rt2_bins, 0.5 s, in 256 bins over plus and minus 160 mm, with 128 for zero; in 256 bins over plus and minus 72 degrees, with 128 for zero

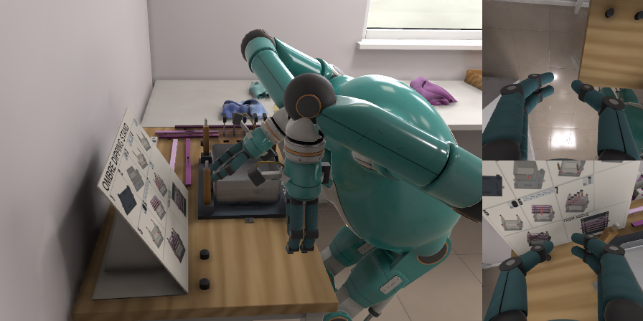R 452 195 179, 76 -2 -65, -14 -98 -13, 27, tips 0 -23 145, 12 21 146, -12 21 146. L 334 512 226, 0 0 -100, 2 -100 0, 26, tips 0 22 145, 12 -21 147, -12 -21 146. Base. Camera 475 1084 648, -8 -89 -44, -100 7 3

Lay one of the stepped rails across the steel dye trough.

0 151 35 133 152 157 100 200 128 128 128 128 128 128 128 128 128 128 128 128 128 128 128 201 128 128 128 128 128 128 128 128 128 128 128 128
